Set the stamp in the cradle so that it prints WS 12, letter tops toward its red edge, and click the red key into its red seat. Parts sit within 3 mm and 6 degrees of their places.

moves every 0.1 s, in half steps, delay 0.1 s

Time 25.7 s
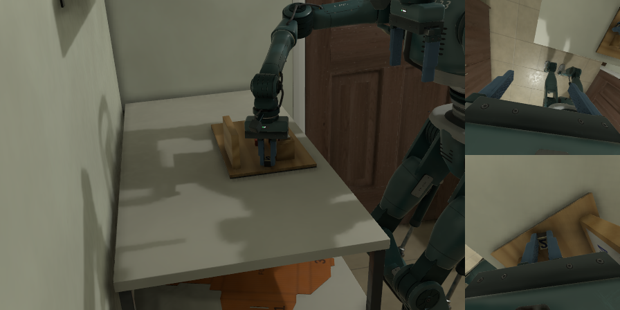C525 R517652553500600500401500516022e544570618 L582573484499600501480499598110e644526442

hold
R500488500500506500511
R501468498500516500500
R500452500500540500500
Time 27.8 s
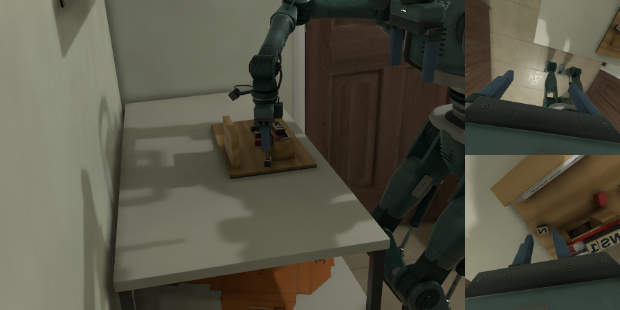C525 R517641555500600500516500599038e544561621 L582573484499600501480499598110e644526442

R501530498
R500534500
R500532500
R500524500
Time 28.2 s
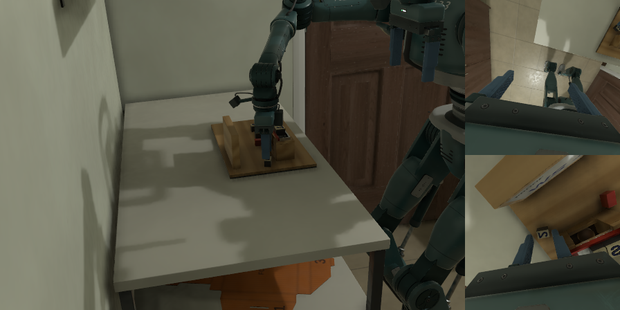C525 R517647555500600500515500599038e544564619 L582573484499600501480499598110e644526442

R498516499
R498510499
hold
hold
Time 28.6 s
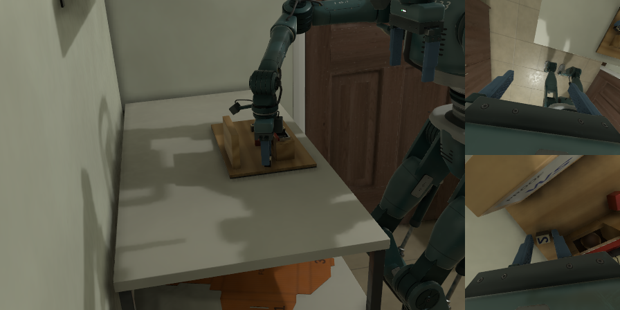C525 R517651554500600500515500599038e544567619 L582573484499600501480499598110e644526442

R502500501500500500462
hold
hold
hold
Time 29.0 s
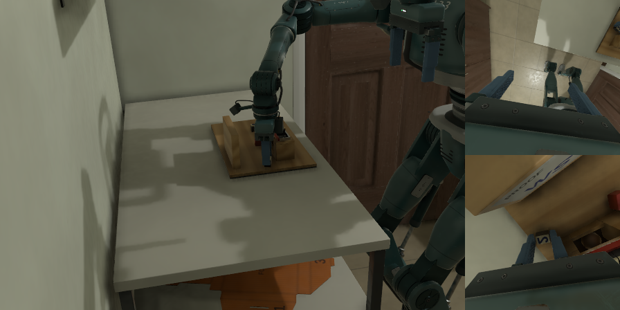C525 R517651555500600500515500599026e544567619 L582573484499600501480499598110e644526442

hold
hold
R500474500500488500500
R501446502500472500500
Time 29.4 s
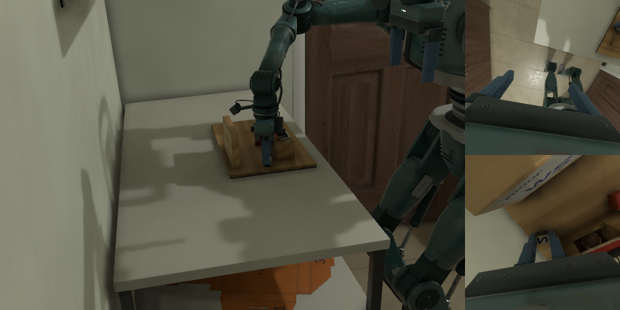C525 R517651555500600500514500599025e544567619 L582573484499600501480499598110e644526442

R508422510500444500500
R516414519502418501500
R520420524501402498500
R524440527501396498500
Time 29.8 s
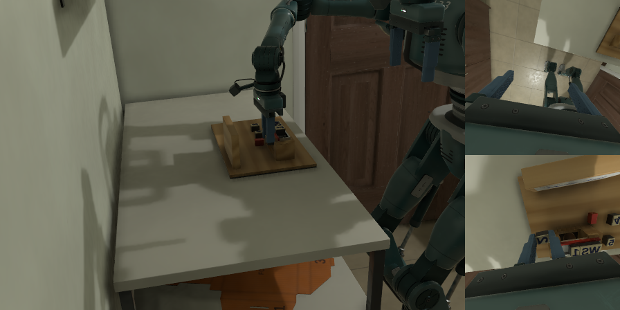C525 R519634557499600500467500594025e544558624 L582573484499600501480499598110e644526442

R523460529500392500500
R525472529500392500500e507482537
R525488531502394499500
R523502529501398498500
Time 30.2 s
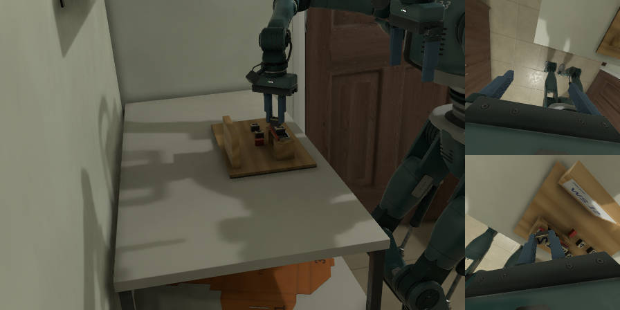C525 R524626564500600500409500542025e546553633 L582573484499600501480499598110e644526442

R520514524500414500500
R514520518500436500500
R508520510500464500500
R503516505500484500500
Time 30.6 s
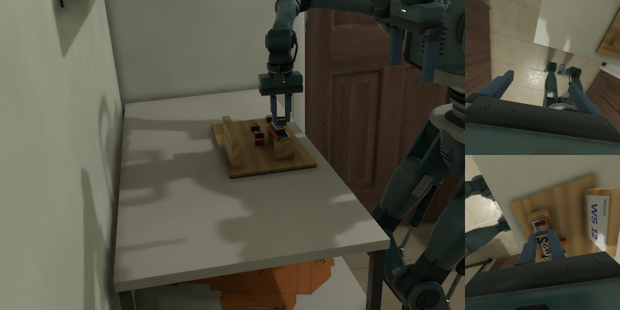C525 R528629569500600500401500486025e547555639 L582573484499600501480499598110e644526442

R502510501
hold
R500502500
hold
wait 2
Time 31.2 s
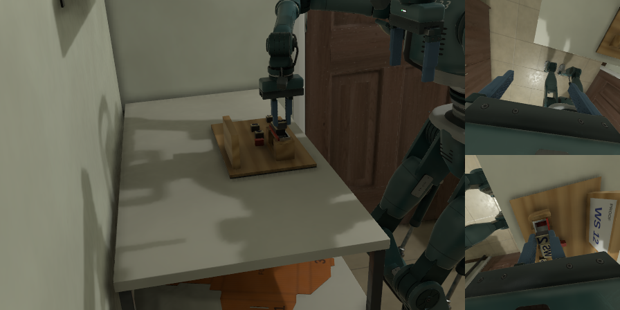C525 R528631569500600500402500482025e547556640 L582573484499600501480499598110e644526442

hold
R500506500
R500514500500498500500
R500518500
R500518500
R500516500
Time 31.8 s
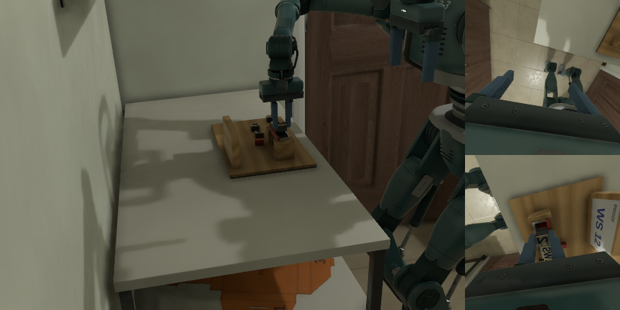C525 R528633569500600500402500481025e546558639 L582573484499600501480499598110e644526442

R500512500
R500510500
R500510500
R499508504
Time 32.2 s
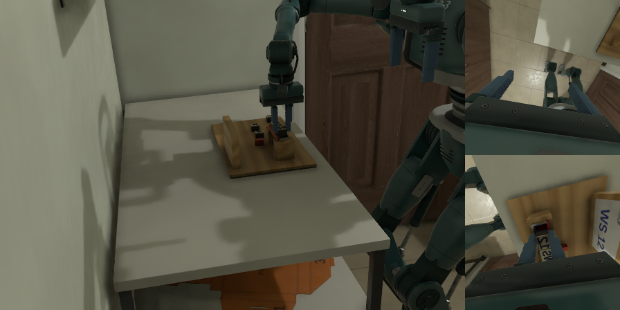C525 R528636569500600500402500481025e546559639 L582573484499600501480499598110e644526442

R499506504
R499504504
R499504502
hold
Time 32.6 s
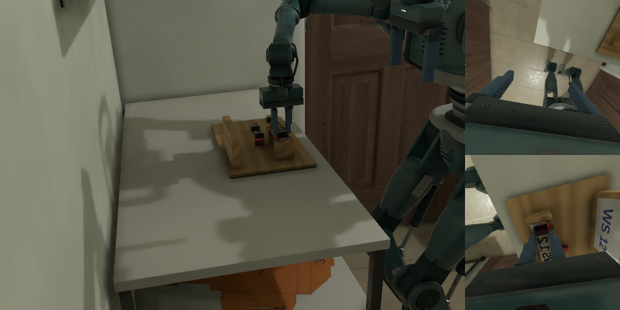C525 R528637569500600500402500481025e546560639 L582573484499600501480499598110e644526442

hold
R498502501500500500510
hold
hold
hold
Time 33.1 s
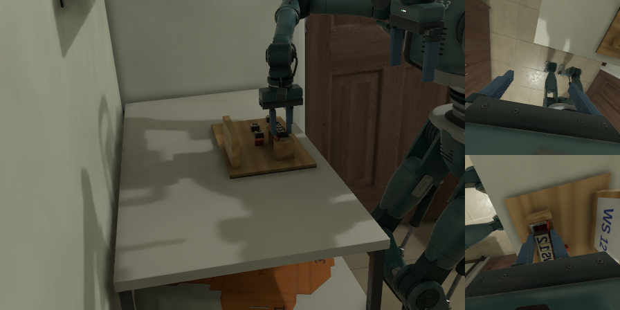C525 R528638570500600500402500481035e546560640 L582573484499600501480499598110e644526442

R501496498
R502476499
R500454500500506500491
R491446510500536500500e507468514
